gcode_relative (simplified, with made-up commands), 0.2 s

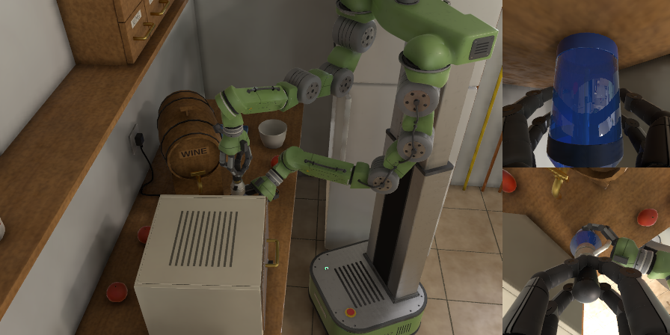R 582 41 273, 0 0 -100, -89 -45 0, 0, tips 20 -3 145, 18 5 145, -18 5 144, -18 -4 145. L 580 42 84, 83 22 -51, -26 97 0, 79, tips 19 48 147, 18 -47 146, -18 -46 147, -18 46 146. Base. Camera 849 1197 1286, -20 -74 -65, -95 30 -4

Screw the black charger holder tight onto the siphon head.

T1 G91 G1 X0.4 Y0.2 Z0.4 A0.1 B-0.1 C-22.5 S0.0
T1 M100 (thumb) 0.0 4.0 -2.9
T1 M100 (index) 0.0 -5.2 -4.9
T1 M100 (middle) 0.0 -5.1 -4.6
T1 M100 (ring) 0.0 5.2 -4.8
T2 G91 G1 X0.0 Y0.0 Z0.0 A0.0 B0.0 C0.0 S64.7
T2 M100 (index) 1.0 0.5 0.0
T2 M100 (middle) 1.0 -0.5 -0.3
T2 M100 (ring) 1.0 0.0 0.0
